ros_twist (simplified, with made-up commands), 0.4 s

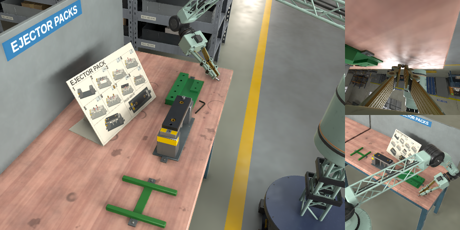R -184 -671 26, 49 72 -49, -83 56 0, 11. Camera 1184 -546 821, -76 -18 -63, -28 96 6

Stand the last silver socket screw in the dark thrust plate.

twist: {linear: {x: 0.018, y: -0.002, z: 0.062}, angular: {x: -0.04, y: 0.02, z: 0.00}}
gripper: {position: 0.000}
